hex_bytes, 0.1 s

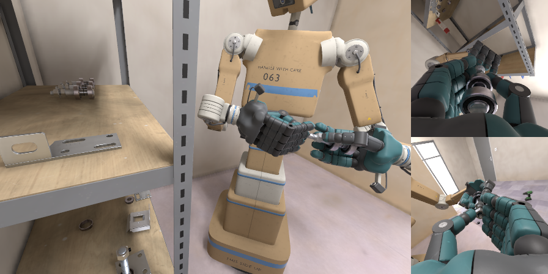R 283 188 503, 96 14 -23, -26 33 -91, 14, tips 0 -21 179, 43 18 182, 14 18 182, -14 18 182, -43 18 182. L 360 200 485, -98 -9 19, -11 -57 -81, 18, tips 0 25 177, 43 -18 184, 14 -18 184, -14 -18 184, -43 -18 184. Camera 648, 3 40 91, 100 -7 0

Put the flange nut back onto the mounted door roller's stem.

800800800800800800DFF8007C180F80083080A80082F80A80082F80A80083080A800800800800800800FCA800800800800800800800800800800800800800800800
